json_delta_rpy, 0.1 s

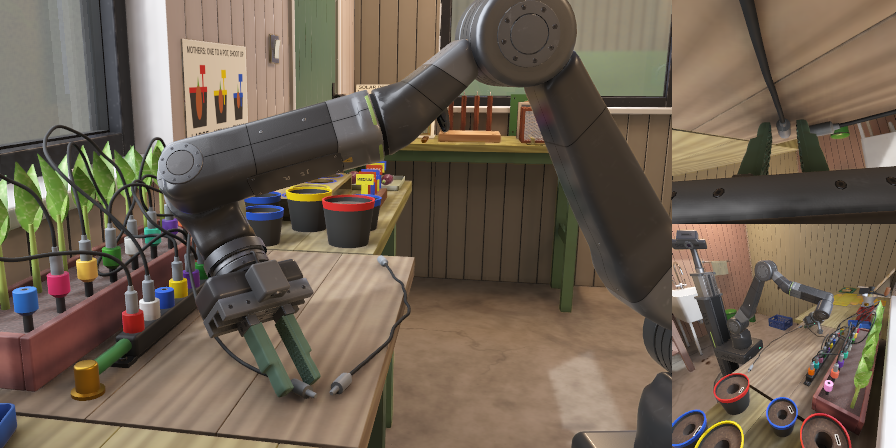R 548 97 17, -45 55 -70, -77 -64 0, 24. Base. Camera 522 716 314, -2 -98 -22, -100 2 0

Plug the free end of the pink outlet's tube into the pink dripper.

{"arm": {"grip": 0.00}}
